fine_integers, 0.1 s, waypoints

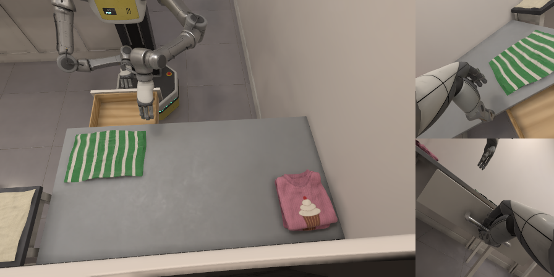R 458 16 710, 60 0 -80, 80 0 60, 0, tips 18 47 132, 25 60 135, 6 55 134, -12 59 134. L 771 179 962, -5 -5 -100, -100 -1 6, 71, tips 12 -7 134, 25 -94 135, 6 -94 136, -12 -95 131. Base. Camera 1378 395 1844, -44 6 -89, 7 100 3
45760,1649,71044,18551,18465,6187,0,1819,4717,13186,2540,5962,13529,639,5523,13372,-1183,5909,13359,77091,17853,96196,21805,-21544,-21,7070,1153,-740,13377,2507,-9421,13512,622,-9438,13559,-1161,-9478,13132,0,0,0

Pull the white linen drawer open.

45341,1692,71161,18540,18515,6209,0,1719,4317,13186,2540,6462,13529,639,6123,13372,-1183,6409,13359,77023,17805,96275,21812,-21551,-22,7113,1169,-741,13377,2504,-9439,13511,619,-9419,13465,-1154,-9406,13167,47,-6,-2
